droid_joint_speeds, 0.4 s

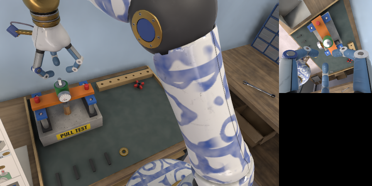R joints -32 27 -13 77 6 77 79, 525 198 1065, -1 0 -100, 50 -86 0, 39, tips 0 -28 132, 24 13 133, -24 13 132. Torso joints 516. Base. Camera 57 234 1453, 56 -40 -73, -47 -88 11

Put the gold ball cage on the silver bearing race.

[0.00, 0.00, 0.00, -0.01, 0.00, 0.00, 0.00, 0.73, 0.000, 0.000, 0.000, 0.000, 0.000, 0.000, 0.000, 0.000, 0.000, 0.000, -0.049, -0.015, 0.000]
